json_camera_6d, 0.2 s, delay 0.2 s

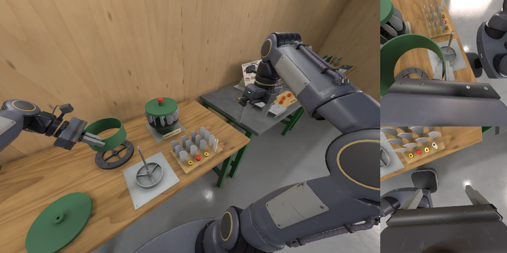R 238 -42 486, 0 75 66, 94 -23 26, 110. L -358 66 511, 65 45 62, 24 64 -73, 5. Base. Camera 673, 0 -75 -66
{"right": {"position": [0.238, -0.042, 0.486], "rotation": [-0.347, -0.621, 0.703, 0.938, -0.229, 0.260], "gripper": 0.110}, "left": {"position": [-0.358, 0.066, 0.511], "rotation": [0.723, -0.620, -0.305, 0.244, 0.642, -0.727], "gripper": 0.005}, "base": [0.000, 0.000, 0.000]}

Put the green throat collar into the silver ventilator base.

{"right": {"position": [0.238, -0.042, 0.486], "rotation": [-0.347, -0.622, 0.702, 0.938, -0.228, 0.261], "gripper": 0.110}, "left": {"position": [-0.260, 0.085, 0.458], "rotation": [0.728, -0.421, -0.542, -0.170, 0.654, -0.737], "gripper": 0.000}, "base": [0.000, 0.000, 0.000]}
